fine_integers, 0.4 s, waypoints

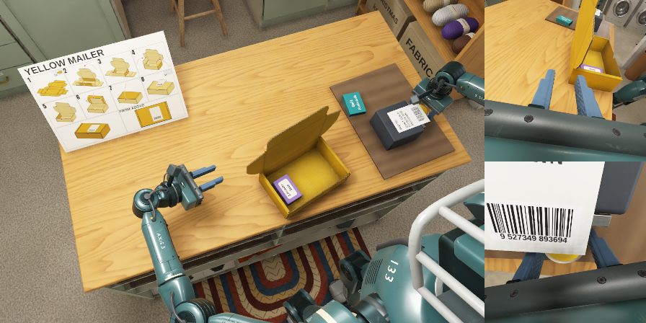R 419 -511 28, 0 0 -100, 100 9 0, 60. L 556 206 162, -2 -94 -35, -100 1 1, 30. Base. Camera 209 344 1139, 32 -21 -92, -55 -84 0
41865,-51060,2846,21135,23213,-30,6030,55638,20587,16185,14592,-14626,10008,3010,0,0,0

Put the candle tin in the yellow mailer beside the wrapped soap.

41812,-51504,3749,21137,23217,-32,4692,55637,20582,16181,14564,-14770,10052,3010,50,11,8
